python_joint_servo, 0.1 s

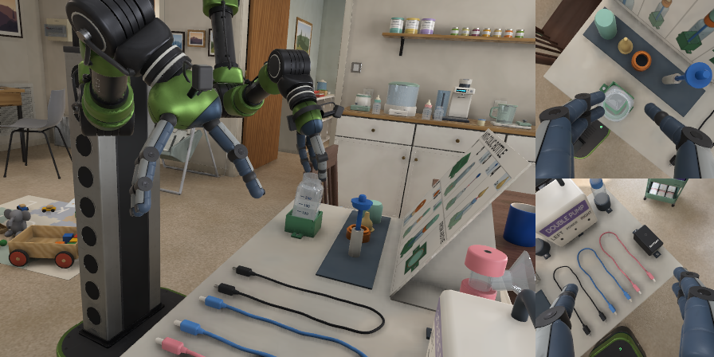R joints 39 14 109 44 -97 86, 549 -493 218, 43 -25 -87, -50 -87 0, 126, tips 0 -75 146, 12 74 147, -12 74 147. L joints -35 13 102 -3 -73 158, 541 -51 156, 22 20 -95, 63 -78 -2, 54, tips 0 36 145, 12 -35 147, -12 -35 147. Torso joints 657. Camera 805 -854 369, -41 87 -28, 89 45 7
right.servo_j([0.688, 0.238, 1.899, 0.776, -1.700, 1.493])
right.gripper.move(0.126)
right.move_thumb(0.000, -0.075, 0.146)
right.move_index(0.012, 0.074, 0.147)
right.move_middle(-0.012, 0.074, 0.147)
left.servo_j([-0.618, 0.232, 1.776, -0.051, -1.280, 2.749])
left.gripper.move(0.054)
left.move_thumb(0.000, 0.036, 0.145)
left.move_index(0.012, -0.035, 0.147)
left.move_middle(-0.012, -0.035, 0.147)
torso.move(0.657)

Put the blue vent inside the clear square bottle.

right.servo_j([0.688, 0.237, 1.901, 0.776, -1.701, 1.494])
left.servo_j([-0.584, 0.300, 1.722, 0.032, -1.306, 2.705])
left.gripper.move(0.056)
left.move_thumb(0.000, 0.037, 0.145)
left.move_index(0.012, -0.036, 0.147)
left.move_middle(-0.012, -0.036, 0.147)
